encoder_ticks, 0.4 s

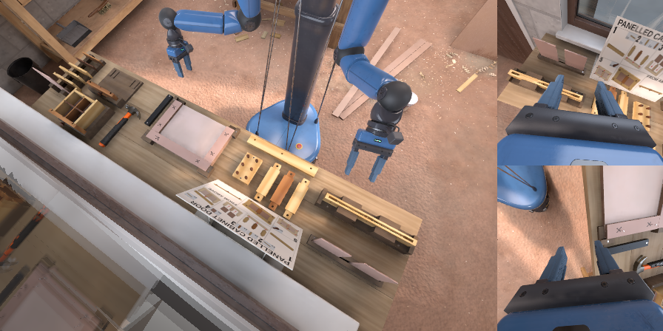R joints 55 -7 110 15 -100 35, 310 -441 916, 23 12 -96, 97 5 24, 54. L joints 37 -8 129 19 -75 158, 471 420 1089, 75 16 -64, 21 -98 0, 60. Torso joints 800. Base. Camera 797 289 1739, -26 -24 -93, -52 85 -7
2673,1966,3295,2223,909,2441,54,2467,1962,3515,2267,1197,3849,60,800,0,0,2048

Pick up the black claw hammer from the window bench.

2677,1971,3288,2225,909,2438,54,2460,1960,3521,2260,1197,3855,60,800,1,-21,2075
